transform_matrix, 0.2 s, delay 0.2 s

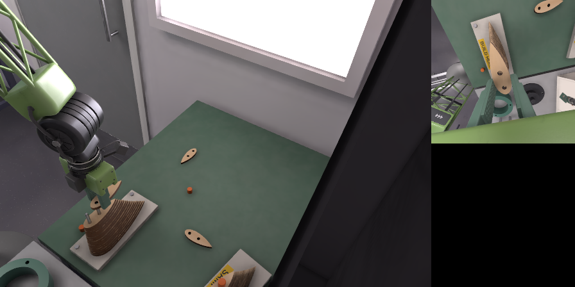R 626 -162 184, 1 0 -100, 78 -63 1, 30. Camera 816 -636 827, 11 71 -70, 99 -11 4
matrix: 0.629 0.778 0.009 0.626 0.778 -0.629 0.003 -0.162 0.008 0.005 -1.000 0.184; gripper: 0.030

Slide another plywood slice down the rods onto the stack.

matrix: 0.623 0.783 0.002 0.601 0.783 -0.623 0.000 -0.175 0.001 0.001 -1.000 0.177; gripper: 0.027
